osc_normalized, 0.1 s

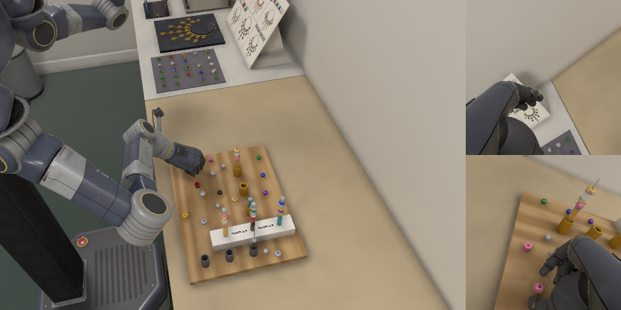R 435 -10 39, 7 23 -97, 96 -29 0, 18, tips 15 24 124, 15 70 125, 6 44 72, -10 42 63, -21 39 58. L 505 339 417, 0 0 -100, -100 0 0, 96, tips 15 12 123, 21 -106 124, 4 -106 125, -13 -107 122, -28 -104 102. Base. Camera 390 -814 974, 15 65 -74, 97 -23 -1

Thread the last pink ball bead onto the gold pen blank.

[-0.002, 0.001, 0.060, 0.000, 0.000, 0.000, 0.63, 0.000, 0.000, 0.000, 0.000, 0.000, 0.000, 0.000, 0.000, 0.000, 0.000, 0.000, 0.000, 0.000, 0.000, 0.000, 0.000, 0.000, 0.000, 0.000, 0.000, 0.000, -1.00, 0.000, 0.000, 0.000, 0.000, 0.000, 0.000, 0.000, 0.000, 0.000, 0.000, 0.000, 0.000, 0.000, 0.000, 0.000, 0.000, 0.000, 0.000]
